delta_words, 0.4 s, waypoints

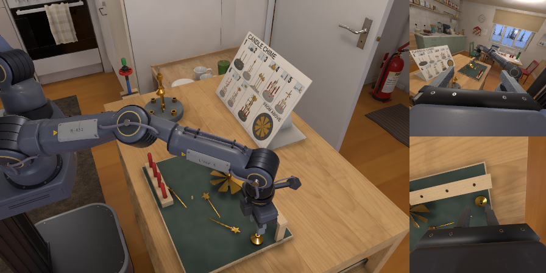R 130 748 490, 6 100 2, 30 0 -96, 32. L -519 367 1194, 71 10 -70, -69 -12 -71, 110. Base. Camera 827, -1 66 75, 100 1 0

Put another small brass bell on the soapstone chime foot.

R right 2 down 34 near 8 tipright 1 close 3 L right 1 down 1 tipaway 0 B500500500
